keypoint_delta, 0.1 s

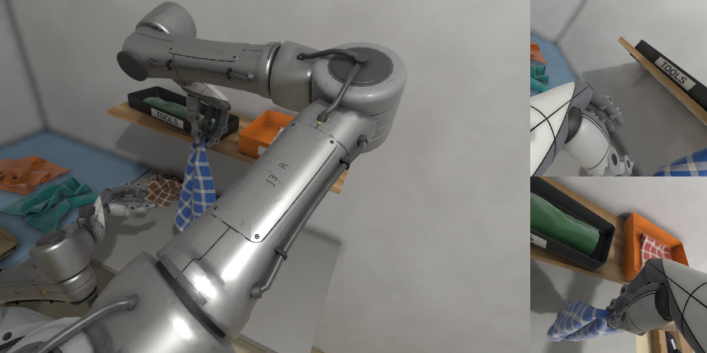R -100 331 596, -8 98 -20, 73 19 66, 0, tips 17 44 135, 27 54 136, 6 52 136, -11 51 131. L -236 511 586, 75 21 62, 64 0 -77, 43, tips 14 -21 134, 25 -81 135, 7 -81 135, -12 -81 131. Base. Camera 752, 7 57 82, 99 -13 0

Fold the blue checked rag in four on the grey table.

R500500500t503525490i496488495m500492496r500501500 L500501500498500504503500497t500500500i500500500m500501500r500500500
